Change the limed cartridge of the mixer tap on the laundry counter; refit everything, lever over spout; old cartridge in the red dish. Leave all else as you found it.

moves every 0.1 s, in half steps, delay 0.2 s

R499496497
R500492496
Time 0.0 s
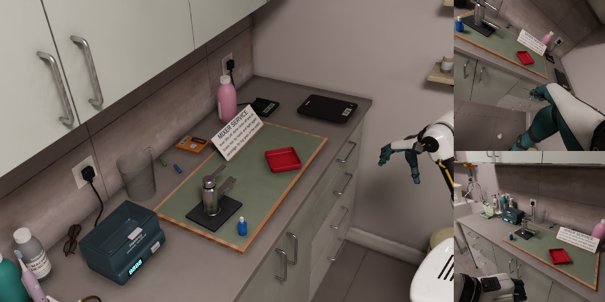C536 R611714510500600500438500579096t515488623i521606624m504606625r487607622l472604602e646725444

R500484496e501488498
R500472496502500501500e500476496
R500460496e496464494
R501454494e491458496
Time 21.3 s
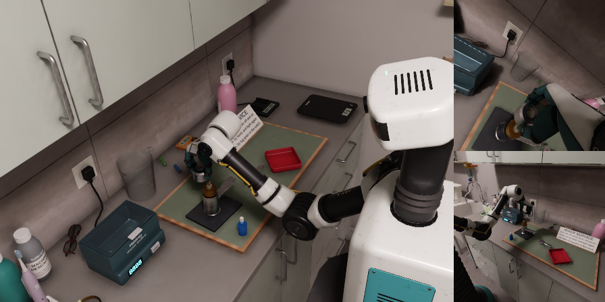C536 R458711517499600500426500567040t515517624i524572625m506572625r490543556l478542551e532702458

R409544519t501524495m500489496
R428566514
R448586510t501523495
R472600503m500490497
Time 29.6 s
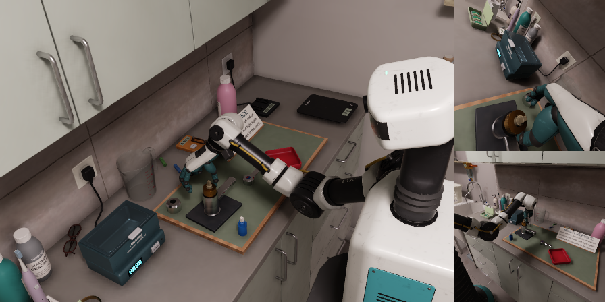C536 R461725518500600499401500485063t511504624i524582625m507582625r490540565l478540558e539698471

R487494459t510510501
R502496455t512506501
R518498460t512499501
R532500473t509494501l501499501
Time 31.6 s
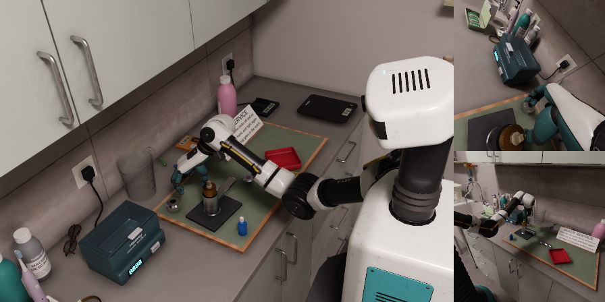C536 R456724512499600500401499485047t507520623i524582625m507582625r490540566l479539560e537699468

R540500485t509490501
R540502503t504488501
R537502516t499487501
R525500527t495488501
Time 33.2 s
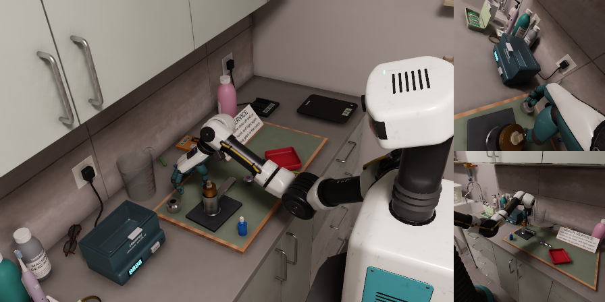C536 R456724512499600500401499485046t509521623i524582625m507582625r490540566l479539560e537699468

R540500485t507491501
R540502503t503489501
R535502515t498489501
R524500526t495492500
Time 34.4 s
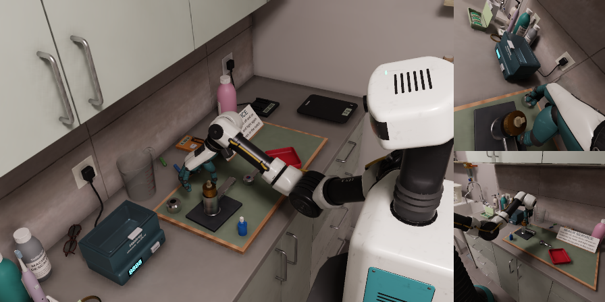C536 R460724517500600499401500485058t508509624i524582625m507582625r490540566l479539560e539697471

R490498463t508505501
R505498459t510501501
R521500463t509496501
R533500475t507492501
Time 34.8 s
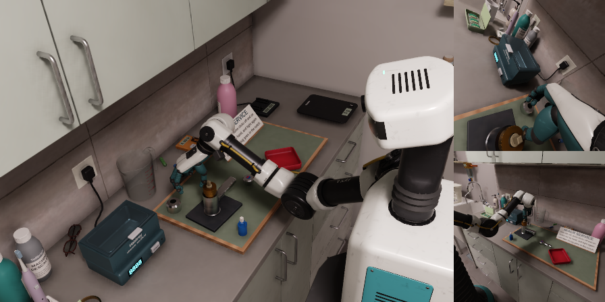C536 R456723512499600500401499485047t511520624i524582625m507582625r490540566l479539560e537699468

R538500488t503490501
R538500504t499491500
R536500514t495491500
R539500526t493494500
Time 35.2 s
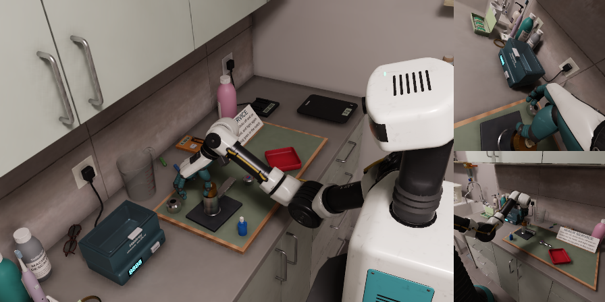C536 R462723508499600500401499485053t523514625i524582625m507582625r490540566l479539560e543703467

R540500533t492498500
R530500522t494501500
R515498506t498503500
Rt500504500
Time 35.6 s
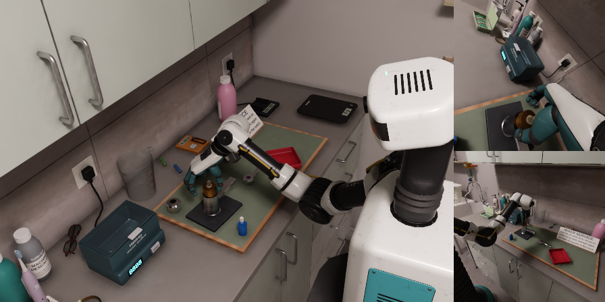C536 R469724514500600500401499485059t515508624i524582625m507582625r490540566l479539560e550703472

hold
hold
R501496498500502500500t500505500i500495500m500495500
R501496498500504500500
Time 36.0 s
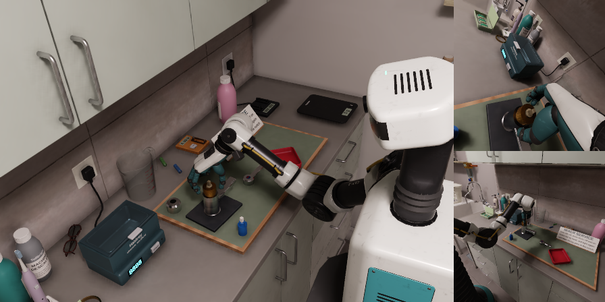C536 R470724514500600500401500485055t515511625i524582625m507582625r490540566l479539560e550703472

R502496496500506500500t500505500i500495500m500495500
R502496496500506500500t500504500i500495500m500495500
Rt500504500i500495500m500495500
Rt500504500i500495500m500495500
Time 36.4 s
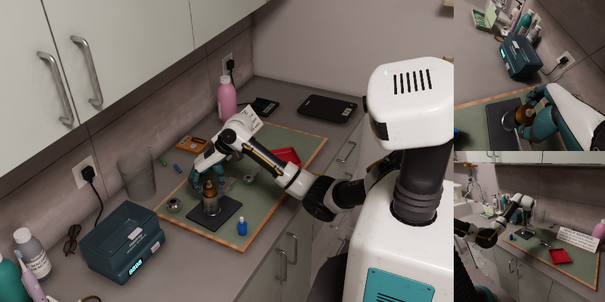C536 R470724514500600499401500489044t515517625i524576625m506575625r490540566l479539560e550704472

Rt500504500i500495500m500495500
Rt500501500i500495500m500495500
Rt500505499i500498499m500499499l500500499
R502496496502498501500t501513497i499496498m500496498r500500498l500500498
R502496496502490501500t502521495i499492498m499493497r500500497l501500497
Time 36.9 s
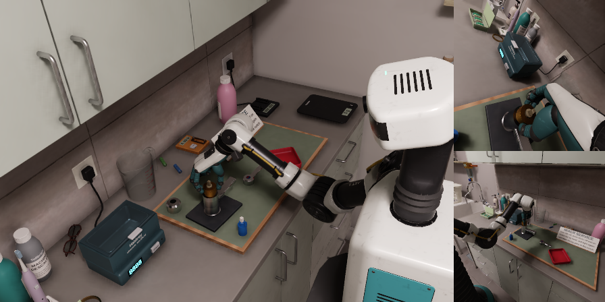C536 R470724514500600499401500489036t515519625i524571625m507570625r490540566l479539559e550704472

R502494496500478500500i499491498m499491497r500500497
R499492497500468500500t501519495i499489498m500490497r500500497l501501497
R499490497500462500500t501519496r500500497
R500490496500464500500r500500497l500500498
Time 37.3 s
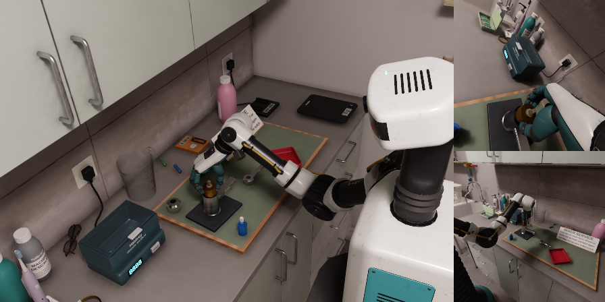C536 R470724514500600500403500476034t515522624i524571625m506570625r490540562l479539556e549702473

R502492496500472500500i498490498r500500497l500500498
R502494496500484500500
Rr500501497l500501498
hold
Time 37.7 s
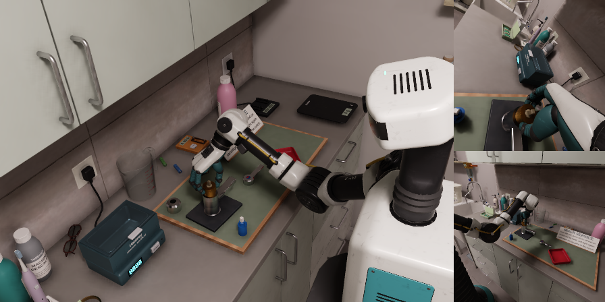C536 R470723514500600499410500457034t515521624i524571625m507570625r490540559l479540553e546698475

hold
R502484496r499501499l500501499
R501468498
R501448498
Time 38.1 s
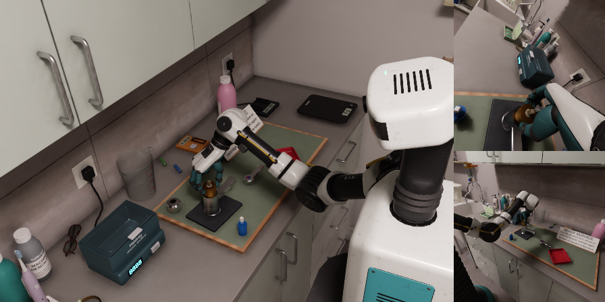C536 R470722514500600499410500457034t515521624i524571625m507570625r490541557l478541552e546698476

R503438497t501520495r500502499l500501499
R514444502
R531460509500504500500
R555482518500508500500
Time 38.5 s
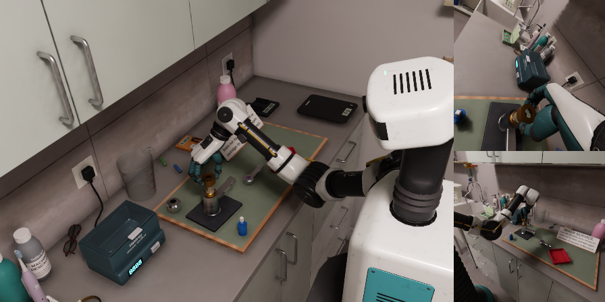C536 R471712514500600500410500457034t515521624i524571625m507570625r490543556l478542551e545694478

R578500526500510500500
R597512534500512500500
R600516536500514500500
R598526535500514500500
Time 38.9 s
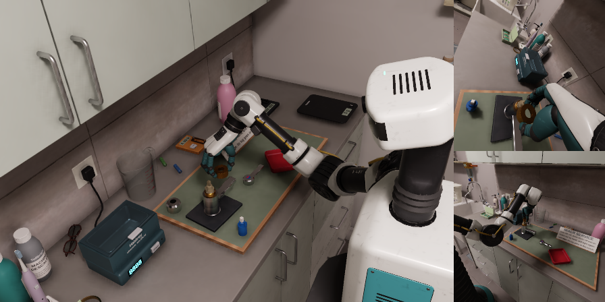C536 R487712521500600500407500464034t515521624i524571625m507570625r490543556l478542551e562695485

R592540530500512500500
R576562525500510500500
R559580520500508500500
R538594513
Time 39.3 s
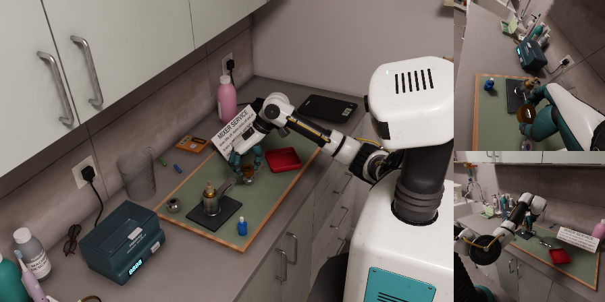C536 R503721527500600500404500471034t515521624i524571625m507570625r490543556l478542551e588689490

R521600507
R507592499
R501574498
R499548497
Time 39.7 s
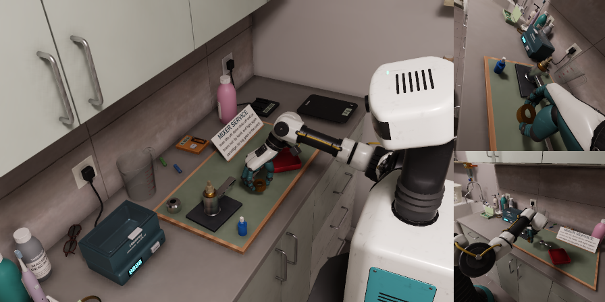C536 R509743529499600500404499473034t515521624i524571625m507570625r490543556l478542551e592694486

R499526497
R501508498
R502500496
hold
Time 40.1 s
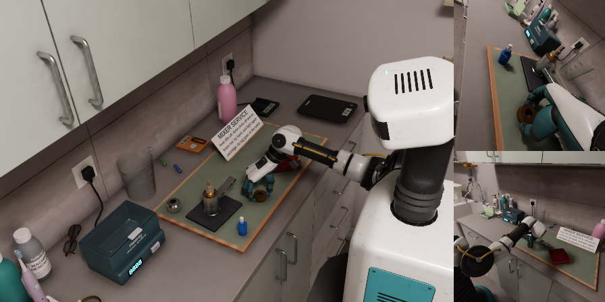C536 R509748529499600500404499473034t515521624i524571625m507570625r490543556l478542551e590698484

hold
hold
R501498498498504499500t501510498i499495499m500495499
R502498496498506499500t499500500i500499500m500499500
R502498496500502500500t500498500i500502500m500502500
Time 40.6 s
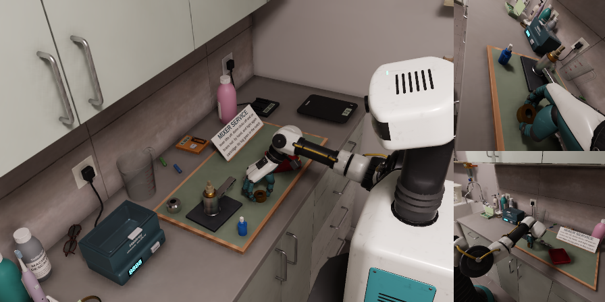C536 R509748529499600500404499474034t515521624i524571625m507570625r490543556l478542551e590698484

R502498496501496498500t500496500i500504500m500504500
Rt501491500i500511500m500511500r500499502l500499501
R499494497500498500500m500510500r500500504l501497503
R499484497t500495500i500506500r500499504l500499504
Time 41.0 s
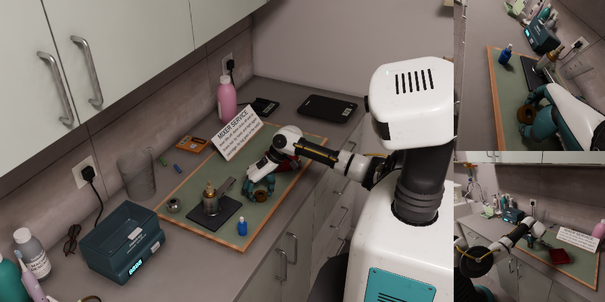C536 R509748529500600499404500473045t515516624i524576625m507575625r490543556l478542551e590698484

R499470497t500499500r500497504l500499503
R501444498r500497504l501499505
R499420497t500501500r500499505
R493402495l501500504
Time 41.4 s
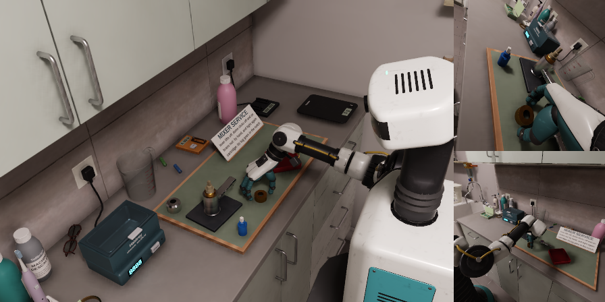C536 R509743529500600500404500473056t515511624i524582625m507582625r490540562l478539556e592695486

R484394491t500506500i500494500m500494500r500500503l500500502
R465398485499500502500t500512500i500488500m500488500r500500501
R447408477498500504500t500504500i500496500m500495500
R426430469498500504500t500506499i500498499m500498499r500500499l500500499
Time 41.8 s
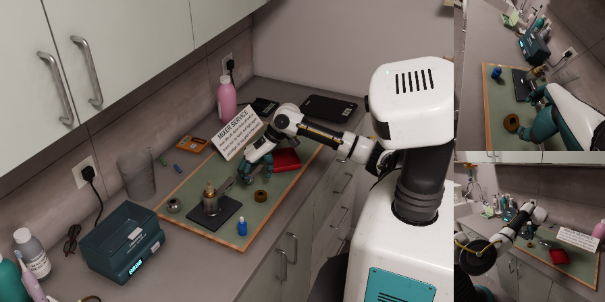C536 R506723528499600500404499473044t515517624i524576625m507576625r490540566l479539560e592688491

R412450466498500504500t500503500i500497500m500496500r500500501l501500500
R403472462498500504500m500496500r500500501
R400486460500500504500t500499500i500499500m500499500l500500501
R406494461500500504500t501508498i499497499m500497499r500500499l500500499
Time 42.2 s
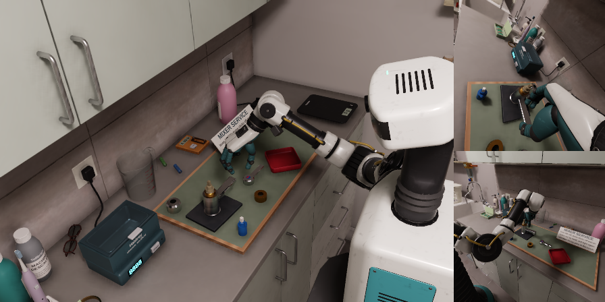C536 R486712520496600498404496473034t515522624i524571625m507571625r490540566l479539560e572694487

R419496466500500504500t500499500i500499500m500501500l500501500
R441496474500500504500t500507499i500496500m500497500l500500499
R464496482t501512498i499494499m499494499r500500497l500500498
R484496491t501518496i499491498m499491498
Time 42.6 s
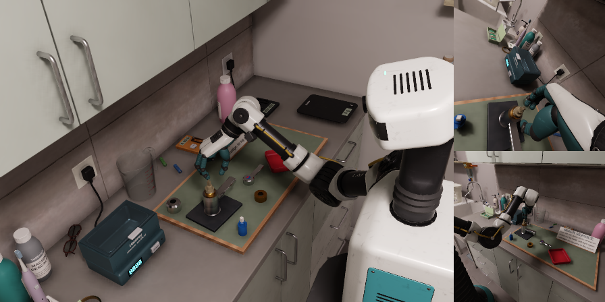C536 R472712515494600498404493473030t515525624i524569625m507570625r490540566l479539559e553698479

Rt499494502i500503501m500502501r500500501l500500501
Rt499488503
hold
hold
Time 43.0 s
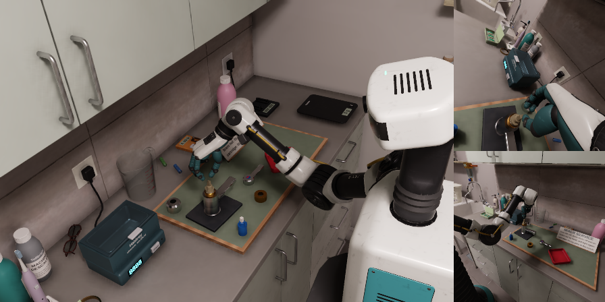C536 R470712514493600498404493473024t515529624i523568625m506568625r490540565l478539559e551698478

R502506496
R502518496
R502534496499500502500
R501542498t500507500i500494500m500495500
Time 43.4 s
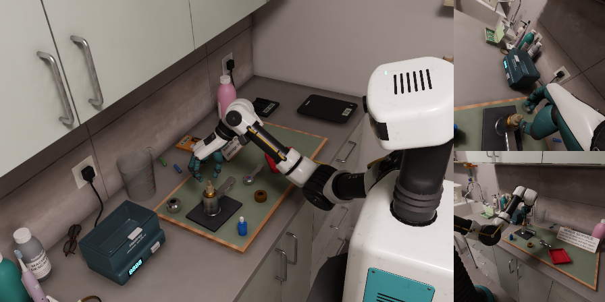C536 R470715514493600498404493473030t515524625i523570626m506570625r490540566l478539559e551699477

R501538498
R502526496t500506500i500494500m500495500
R502510496502502501500t500506500i500494500m500495500
Rt500500499i500494500m500495500
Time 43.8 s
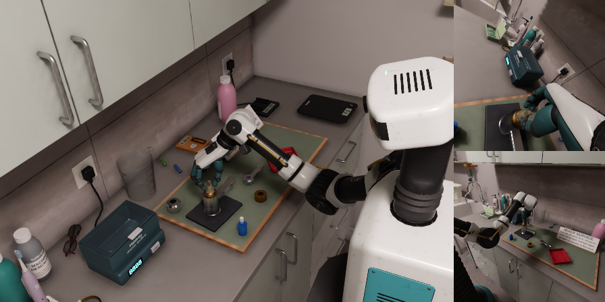C536 R470721514492600497404492473019t515530625i523564626m506565625r490540566l478539559e553701476

Ri500493500m500495500
Ri500493500m500495500
Ri500499499m500495500
Rm500495500
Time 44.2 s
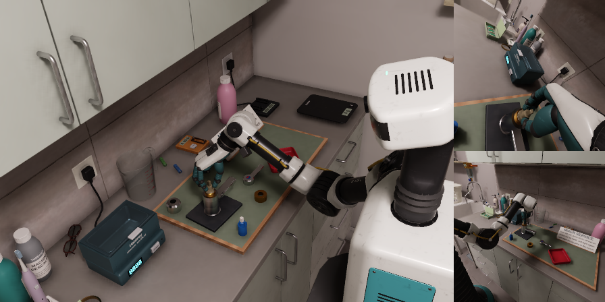C536 R470722514492600498404492474014t515529624i524557627m506559625r490540566l478539559e553702475

Rt501500500m500495500
Rt500502500i500498500m500499500
Rt501515496i499491497m499494496r500500499l501500499
Rt503528490i497485495m499488493r500500497l501500497
Rt504535484i496482492m499484490
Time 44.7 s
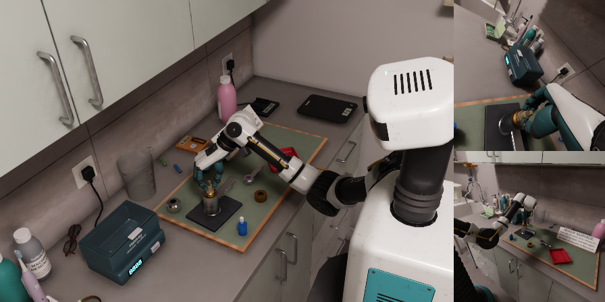C536 R469722514492600498404491474011t515530624i524556625m506555625r490540566l479539559e553702475

R501496498r500500497l501500497
R501488498t505533485i496480491m500484491r500500497l501500498
R501478498m502488494l500500498
R501470498i497477489m502490495r500500497l500500498
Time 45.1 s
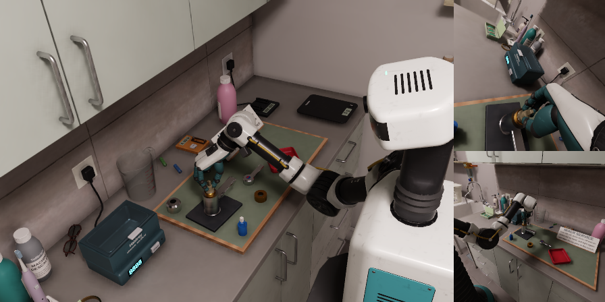C536 R470722514492600498404492474005t514534623i524557626m503550622r490540562l479539556e553702475

R501462498i501474489l500500498
R501456498t504532485i500475488r500501497l500501498
R502458496
R502466495
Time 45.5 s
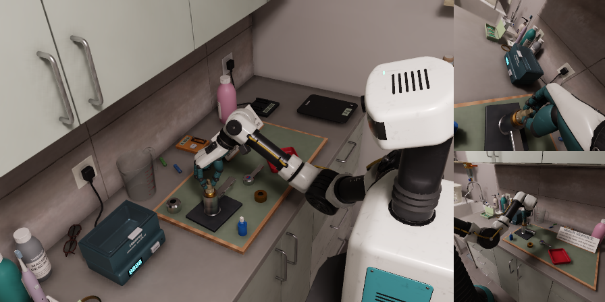C536 R470717514492600498404492474006t517533624i524558626m505550623r490540559l479540553e553700477

R500464496t501532485i494478490m500491495r499501499l500501499
R502468496
R502480496
R501490498t503529487i491483492m498490494r500501499l500501499
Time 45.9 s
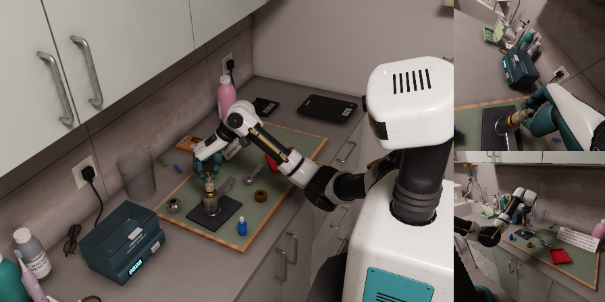C536 R470712514492600498404492474005t515534623i528556626m507551624r490541557l479541552e551698478

Rt505522492i491487494m497491496
Rm497490495r500501499
Rt507521492r500502499
Rt507522492i496483493m500492496
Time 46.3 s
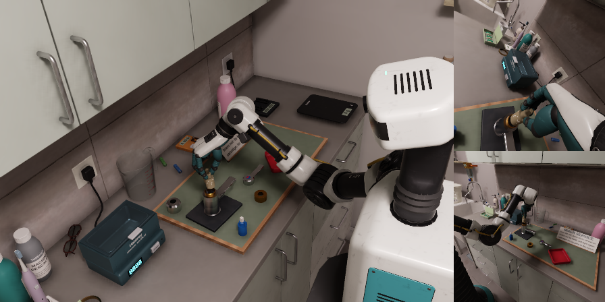C536 R470710514492600498404492474006t512533623i524556626m505553625r490542556l478542551e551698478

hold
R504496500t505520493i496485494m501495498
R512496507500504500500t504518494i495484493m501497498
R527498523500510500500t503517494
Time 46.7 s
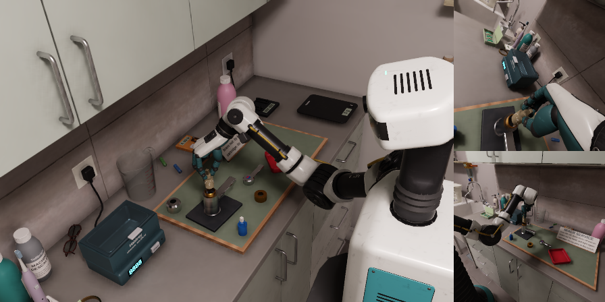C536 R470710514492600498404492474006t514533624i526556626m505551624r490544555l478542551e551698478

R546498540500516500500t502516495i496485494m500498499
R561498555500522500500m500499500
R573500567500526500500
R579502574500528500500i495485493
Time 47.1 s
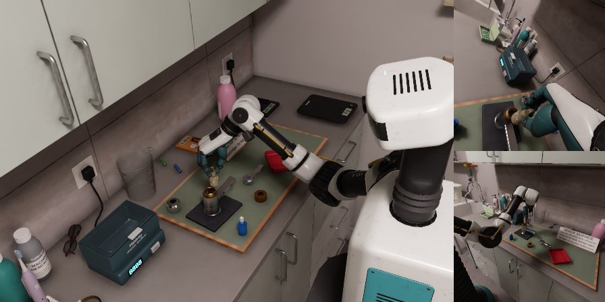C536 R476711521492600499402492482007t515533624i526557626m506552624r490544555l478542551e561697483

R580502577500530500500m500498499
R580500577500530500500i495484493
R578500576500528500500
R581500575500528500500
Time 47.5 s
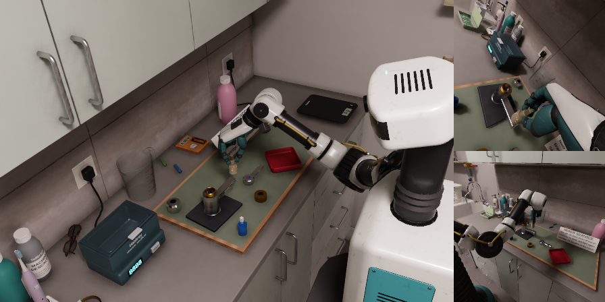C536 R492712536492600500400492502007t515533624i525557626m506552624r490544555l478542551e580690490

R579500574502530501500
R581500575502530501500
R580500577500530500500
R580502577500528500500
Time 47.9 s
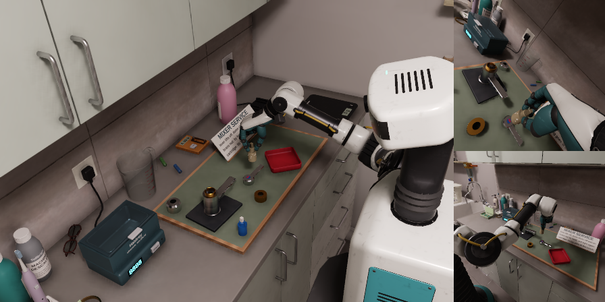C536 R510713555492600502404492525007t515533624i525557626m506552624r490544555l478542551e595680494

R578502576501528498500
R574512570501528498500
R564528559500524500500t503517494m500499500
R550550544502518501500
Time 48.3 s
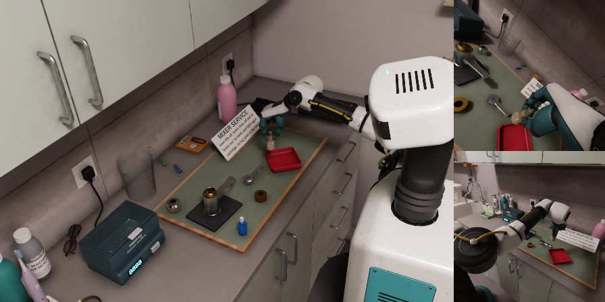C536 R526714571493600503410492544007t515533624i525557626m506552624r490544555l478542551e600673496

R532568527503512499500
R517566512
R504548502
R501524498500502500500
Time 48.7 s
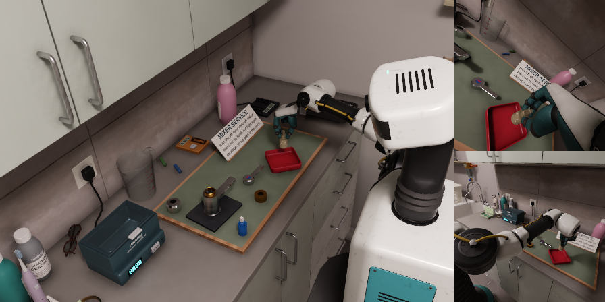C536 R534725578493600504415492552007t515533624i525557626m506552624r490544555l478542551e598678495

R500508496i495482492
hold
R500496496i497483493
Rt501518494m501501501
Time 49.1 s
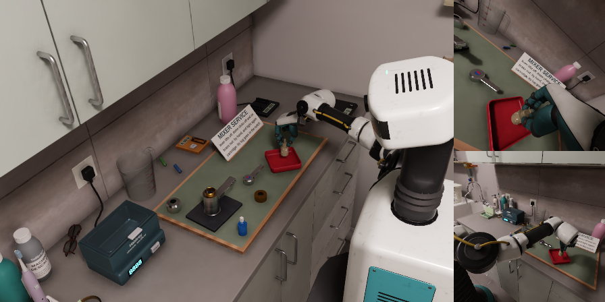C536 R534731578493600504416492553007t516533624i523558626m506551624r490544555l478542551e596680494

Rt499512496i498487495m501503501
R500504496i495486494
R500512496t501512496i495485494
R500524496
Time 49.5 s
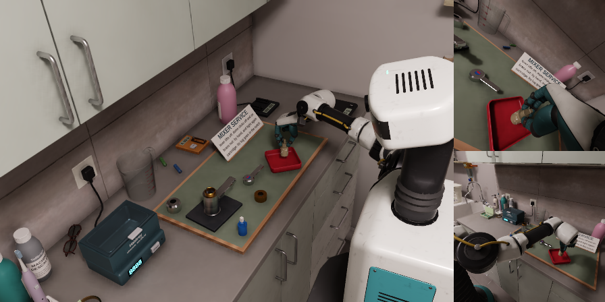C536 R534731578493600504415492553007t515533624i525558626m506552625r490544555l478542551e596680494

R500528496
R500526496
R501516498
R502506496
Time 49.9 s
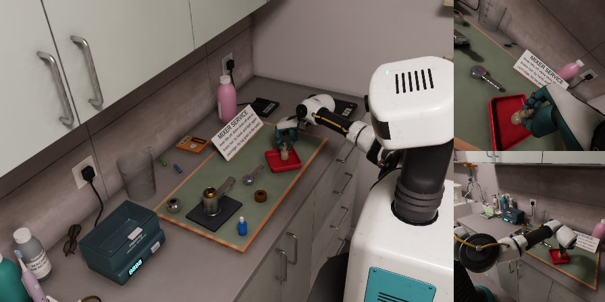C536 R534737578493600504415492553008t515532624i524558626m506552624r490544555l478542551e594683493

hold
Rt502514496m500500501
Rt502516495i497484493m500499500
Rt502518494i497483492
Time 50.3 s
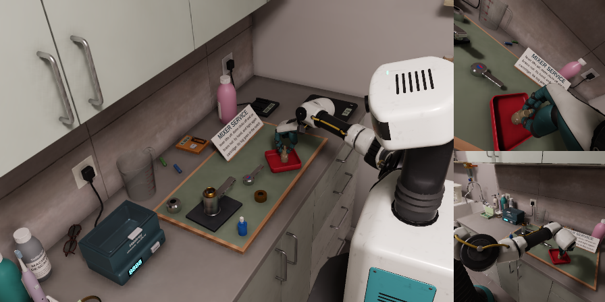C536 R534738578493600504415492553008t515532624i524558626m506552624r490544555l478542551e593684493

R499496497i496483493
hold
hold
hold
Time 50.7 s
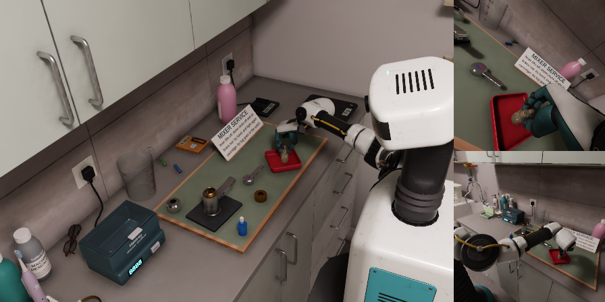C536 R534738578493600504415492553007t515533624i524558626m506552624r490544555l478542551e593684493

R500496496
hold
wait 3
R500498496500496500500t501509498i499491497
R502502496500494500500t500499500i500499500
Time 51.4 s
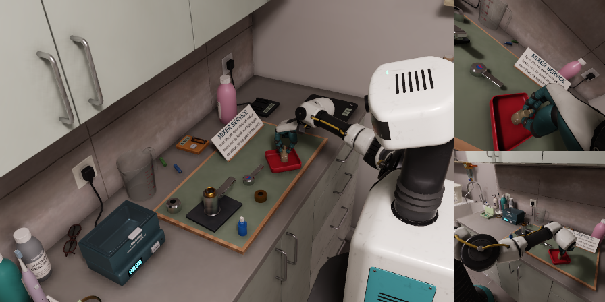C536 R534738578493600504415492553007t515533624i523558626m506552624r490544555l478542551e593684493

R502502496500498500500t500498500i500502500m500502500
R500500496500504500500t500496500i499504500m500505500
R500500496t500490500i500512499m500517501r500499502l500499501
R500496496t500488500i499513499m500521501r500497504l501497503
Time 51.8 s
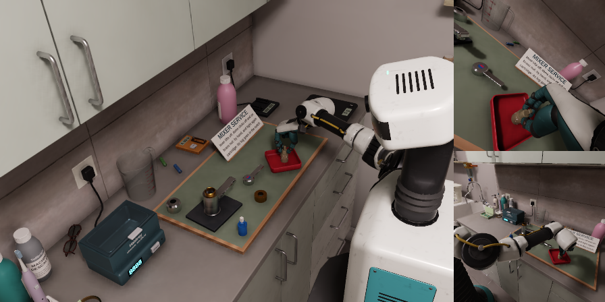C536 R534738578493600504415492552011t515530624i524560626m506553624r490544555l478542551e592684493

R502484496t500489500i500507499r500498504l500499504
R500468496t500500501r500499507l500499503
R497444488t500504500m500499500r500499505l500501504
R493430477t500505500m500497500r500499504l501499504
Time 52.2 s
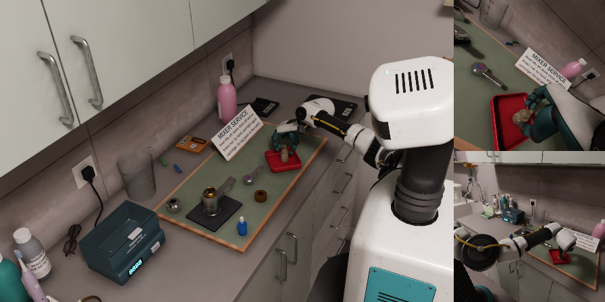C536 R534737578493600504415492552038t515519624i523571625m506573625r490541560l478540554e594683493

R482438453i500499500r500500502l501499504
R471460428r500500502
R459482405500500500500
R452492396
